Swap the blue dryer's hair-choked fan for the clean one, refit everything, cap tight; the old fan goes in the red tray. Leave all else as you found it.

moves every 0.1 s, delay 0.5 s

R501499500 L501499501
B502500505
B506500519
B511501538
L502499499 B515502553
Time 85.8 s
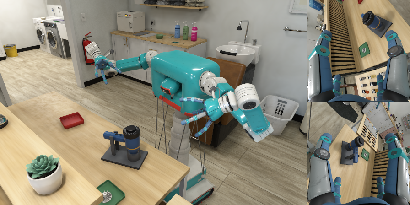C529 R436610535553547430424490436126t500427623i572500623m500572623r428500623e421633624 L533611422418553524542526587126t500573623i573500623m500427623r427500623e612638441

R500499498 B517503558
B518504555
B516506543
B511508524
B506510505
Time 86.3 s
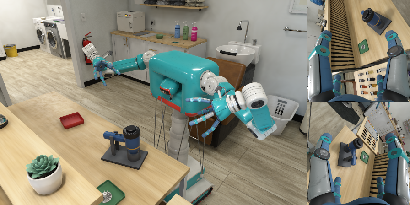C529 R437610522560547435431490429126t500427623i572500623m500572623r428500623e412634609 L545611419416553516533526591126t500573623i573500623m500427623r427500623e621638446

R501498504 L500497503
hold
hold
hold
L500499500
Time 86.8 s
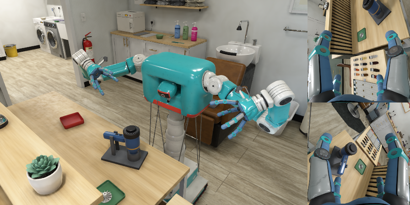C529 R439610501570547446443491418126t500427623i572500623m500572623r428500623e402633583 L562612417415553502518526595126t500573623i573500623m500427623r427500623e634639456

hold
hold
R506503495507506502500t500502500i499500500m500499500r501500500 L497501504509491494500t500498500i498500500m500502500r502500500 B500500500
R511508488515512505500t500510500i490500500m500490500r510500500 L492505507519481488500t500490500i490500500m500510500r510500500
R516512483520518507500t500512500i488500500m500488500r512500500 L489507510526472485500t500488500i488500500m500512500r512500500
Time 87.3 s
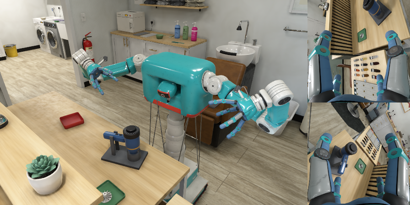C529 R439610502569547445442490419126t500427623i572500623m500572623r428500623e402634585 L561611417415553503519526595126t500573623i573500623m500427623r427500623e633638455

R519516480523523508500t500511500i489500500m500489500r511500500 L487509512530465483500t500489500i489500500m500511500r511500500
R520517478522527509500t500504501i496500501m500496501r504500501 L486510513529460483500t500492500i489500500m500511500r511500500
R521517477520530510500t500516502i474500501m500474501r526500501 L485510513526457485500t500494500i489500500m500511500r511500500
R522517476518531508500t500498499i498500499m500498499r502500499 L485510513523454488500t500495500i489500500m500511500r511500500
R522518476517532507500t500498498 L485510513521451490500t500495500i491500500m500509500r509500500
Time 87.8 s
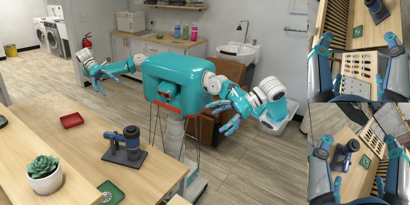C529 R443614497556562446430501429115t500436624i564500624m500564624r436500624e401626581 L558614419424565496495500600115t500564624i564500624m500436624r436500624e637631456

R522518476516533505500t500498499i501500499m500501499r499500499 L485511513518450492500t500494500i496500500m500504500r504500500
R522518475515534502500t500500499i505500499m500505499r495500499 L485511513516449495500t500492500i497500500m500503500r503500500
R521519475516533498500 L485511513513448499500t500499500i493500499m500507499r507500499e469430524
R520519475516532495500 L485511513511448502500t500485498i472500494m500528494r528500494
R520518475516530493500t500499500 L486511512511449506500t500498500i499500500m500501500r501500500
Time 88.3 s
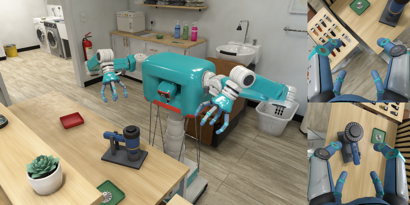C529 R454625484515588455402506479096t500443624i552500624m500552624r448500624e409610562 L550621425454586481421469553090t500554624i549500623m500451623r451500623e639601460

R519516477516528492500 L487510512510449508500t500499500i506500501m500494501r494500501e470473509
R515512483514523493500i501500500m500501500r499500500 L487510513510450511500e481493496
R510509487510516496500 L487510511510450515500e490506488
R505504493505508498500 L488510511511450517500e493508487
L488510512511452517500e492504490
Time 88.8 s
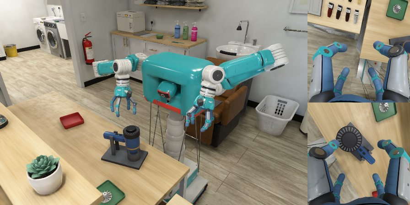C529 R464636472498598479407506535100t500443623i556500623m500556623r443500623e425605543 L543628431477593471412467466063t500543623i534500621m500466621r466500621e625569470

R500498501 L490508510509461514500e492502494
L493505507507472510500e493500497
L497502504504485505500e496499499
L499500502501495502500
hold
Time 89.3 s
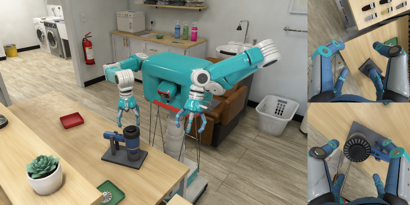C529 R470641465504600499423503563102t500442623i557500623m500557623r443500623e443605532 L535635438481593470496469405077t500546623i545500623m500455623r455500623e614564468

L501498500500500500500
hold
hold
hold
R501498501 L501498501
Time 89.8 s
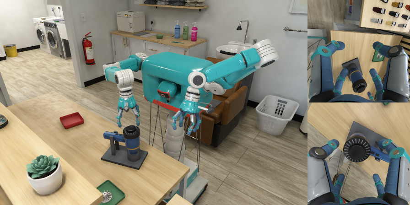C529 R470641465504600499423504563102t500442623i557500623m500557623r443500623e443605532 L533637439480593470524475406077t500546623i545500623m500455623r455500623e612564467

R501497501
L501498501
hold
hold
R502506501500503500500
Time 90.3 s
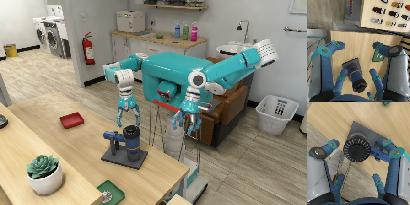C529 R470641465504600499423504563102t500442623i557500623m500557623r443500623e443605532 L533637439480593471524476406077t500546623i545500623m500455623r455500623e612564467

R503515502500505501500
R504522502500507501500
R504524502500507500500
R503524502500505500500
R502521501
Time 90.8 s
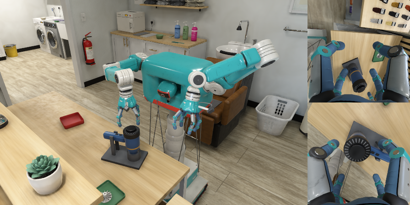C529 R470641466504600499423504564102t500442623i557500623m500557623r443500623e443605532 L533636439480593471524476406077t500546623i545500623m500455623r455500623e612564467

R501516500
R501511500
R501506501
hold
hold
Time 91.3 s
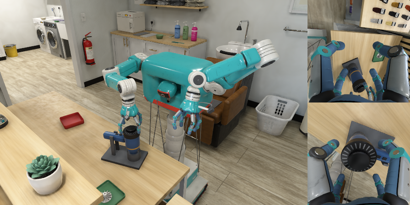C529 R472655466503600499430503572102t500442623i557500623m500557623r443500623e441614532 L533636439480593471524476406077t500546623i545500623m500455623r455500623e612564467

hold
Rt500509500i492500500m500492500r508500500
Rt500513500i488500500m500488500r512500500
Ri488500500m500488500r512500500
Ri488500500m500488500r512500500
Rt500500501i494500500m500494500r510500500
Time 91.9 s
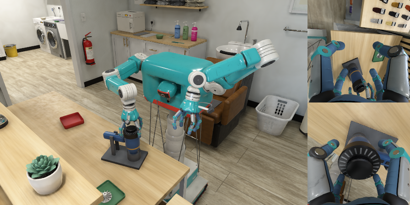C529 R472659466503600498430503571102t500442623i557500623m500557623r443500623e441616532 L533636439480593471524476406077t500546623i545500623m500455623r455500623e612564467

Rt500505500i481500497m500481497r518500497
Rt500521496i463500489m500463489r536500489
Rt500532490i450500478m500451478r548500478
R501498501500496500500t500531491m500453480
R501498501499489500500m500453479r547500479
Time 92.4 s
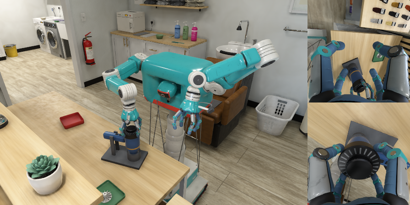C529 R472659466503600498430503571080t500453623i547500623m500547623r454500623e441616532 L533636439480593471524476406077t500546623i545500623m500455623r455500623e612564467

R501498500499479500500
R500497500499469500500
R500497500499459501500
R501497501499452501500e499495501
R501497501499448500500
R501497500498446500500
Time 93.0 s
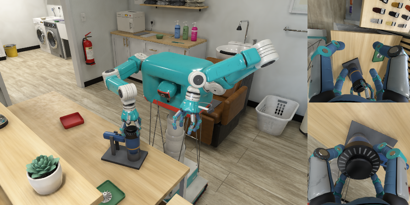C529 R472659466503600498425503566076t500455623i545500623m500544623r456500623e440616532 L533636439480593471524476406077t500546623i545500623m500455623r455500623e612564467

R501497501498445501500
R501497501499446501500
R501497500499446500500
R501497500498446500500e500496499
R501497501498446501500i452499479r547499479
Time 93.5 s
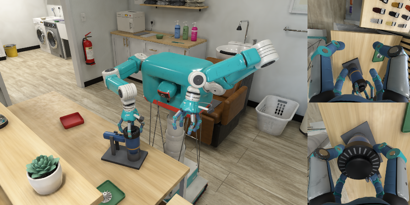C529 R472659466503600498402503483076t500455623i545500623m500544623r456500623e440615532 L533636439480593471524476406077t500546623i545500623m500455623r455500623e612565467

R501497501499446501500
R500497501499446500500i452499479r547499479
R500497501499446500500i452499479r547499479
R501497501498446501500i452499479r547499480e499496501
R501497501498445501500i452499479r547498480
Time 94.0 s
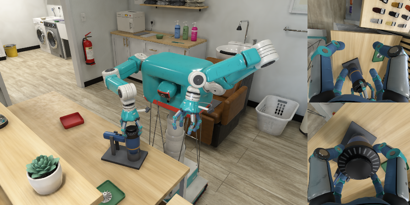C529 R472658466504600498455500411076t500455623i545500623m500544623r456500623e440615532 L533636439480593471524476406077t500546623i545500623m500455623r455500623e612564467

R501497501499445501500i452498479r547498480
R501497500499446501500i452498479r547498480
R501497501499446501500i452498479r547498480
R501497501499446501500i452498479r547498480
R500497501498446500500i452498479r547498480e499498500
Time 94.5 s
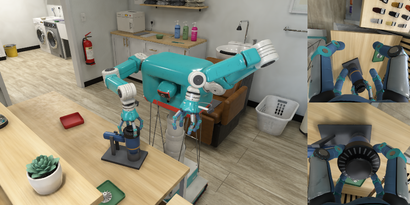C529 R472658466503600498561496421076t500455623i545500623m500544623r456500623e440614533 L533636439480593471524476406077t500546623i545500623m500455623r455500623e612564467

R500497501499446500500i452498479r547498480
R500497501499446501500i452498479r547498480
R501497501498446501500i452498479r547498480
R501497501498446501500i452498479r547498480e500496499
R501497501499446501500i452498479r547498480
